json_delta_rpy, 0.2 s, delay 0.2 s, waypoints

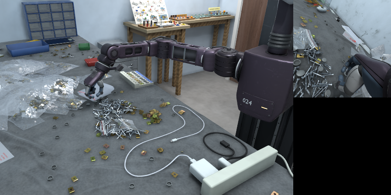R 467 -513 53, -1 0 -100, 100 -2 -1, 2, tips 14 28 90, 15 51 91, 5 36 62, -8 34 55, -18 33 50. Base. Camera 899 302 512, -59 -67 -45, -75 66 1

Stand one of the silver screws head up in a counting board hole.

{"arm": {"position": {"x": 4.0, "y": -20.3, "z": -0.1}, "rotation": {"roll": 0.1, "pitch": 0.0, "yaw": 10.5}, "thumb": {"thumb_x": -0.1, "thumb_y": 0.0, "thumb_z": -0.1}, "index": {"index_x": 0.0, "index_y": 0.0, "index_z": -0.1}, "middle": {"middle_x": 0.3, "middle_y": 0.6, "middle_z": -1.2}, "ring": {"ring_x": 0.4, "ring_y": 0.1, "ring_z": -0.7}, "little": {"little_x": 0.1, "little_y": 0.0, "little_z": -0.2}}, "base": {"forward": 0.1, "left": 0.0, "turn_left": 0.0}}
